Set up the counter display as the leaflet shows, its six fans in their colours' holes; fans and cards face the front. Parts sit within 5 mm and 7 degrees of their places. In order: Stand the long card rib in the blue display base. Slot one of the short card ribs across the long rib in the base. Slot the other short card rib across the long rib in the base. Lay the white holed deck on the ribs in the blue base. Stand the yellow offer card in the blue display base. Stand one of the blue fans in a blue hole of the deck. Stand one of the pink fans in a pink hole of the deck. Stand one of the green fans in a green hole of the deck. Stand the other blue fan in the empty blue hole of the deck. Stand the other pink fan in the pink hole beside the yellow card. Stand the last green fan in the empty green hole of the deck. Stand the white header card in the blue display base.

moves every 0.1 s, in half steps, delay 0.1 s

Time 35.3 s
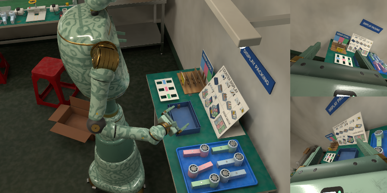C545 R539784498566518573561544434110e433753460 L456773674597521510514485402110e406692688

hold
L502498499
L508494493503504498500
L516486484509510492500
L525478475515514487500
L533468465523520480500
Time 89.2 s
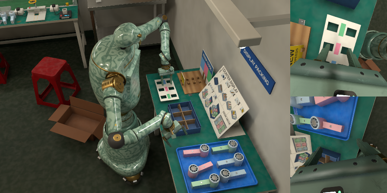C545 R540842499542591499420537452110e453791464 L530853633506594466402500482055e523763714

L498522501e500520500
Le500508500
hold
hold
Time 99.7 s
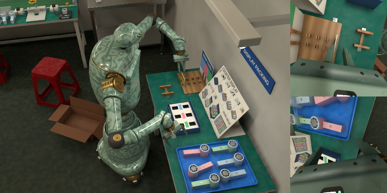C545 R540842499542591499420536453110e453791464 L560843658507591458401500484027e505767725

hold
L498500501500498500500
hold
hold
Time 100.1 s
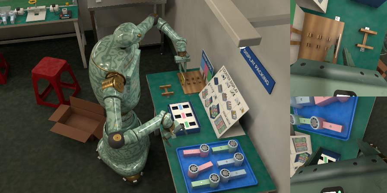C545 R540842499542591499420536452110e453791464 L562845659507591459401500484027e507767724

L501520490500500500497
L503542485498500501487
L502548487
L500540496500498500500
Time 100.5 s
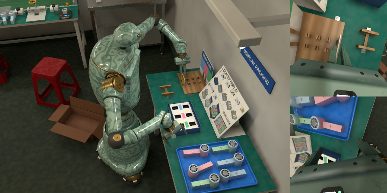C545 R540842499542591499420536453110e453791464 L563850657506591458401499484014e510768723

L499522498
hold
hold
L498500501500500500486
hold
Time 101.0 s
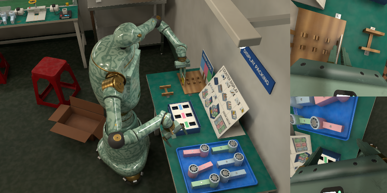C545 R540842499542591499420536452110e453791464 L563855656506591458401499483014e512770721

hold
L500498500
hold
hold
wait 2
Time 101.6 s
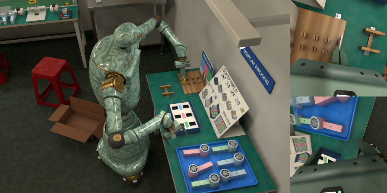C545 R540842499542591499420536452110e453791464 L563855656507591458401499483002e512770721

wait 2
L497472499
L496444497
L490430487
L480428472
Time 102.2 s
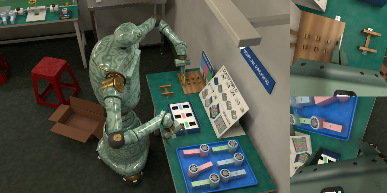C545 R540842499542591499420536452110e453791464 L563849656507591458401499483002e510768723

L463446447
L451466425
L450478411e539490476
L455484404
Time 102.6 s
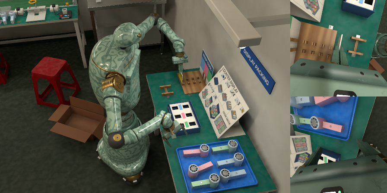C545 R540842499542591499420536452110e453791464 L555837645507591459402500483002e510766723

L466492400503500501500
L474498397
L479500397
L480498396500500500500
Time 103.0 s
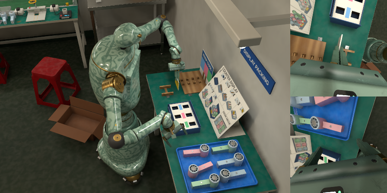C545 R540842499542591499420536453110e454791464 L547835623507592460401500483002e525765712

L479498394502500499500
L481500393502500499500e564504393
L479500394e554500392
L480498396500500500500
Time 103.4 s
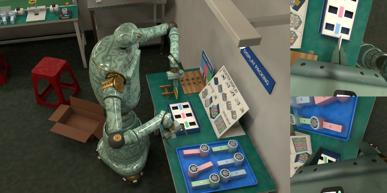C545 R540842499542591499420536452110e454791464 L543836599507592462401500483002e541766690

L481498398503500501500
L481500398
L481500398502500499500
L482500402
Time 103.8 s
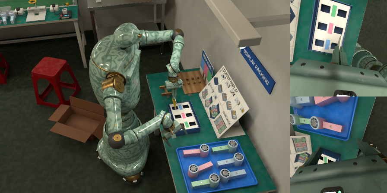C545 R540842499542591499420536452110e454791464 L539836576506593463401500483002e548767666

L485506424
L490514450500500500500
L496522472
L499526489
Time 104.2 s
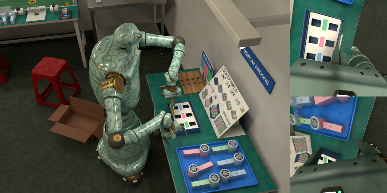C545 R540842499542591499420536453110e454791464 L535837558506593464401500483002e548770647

L501518497
hold
hold
hold
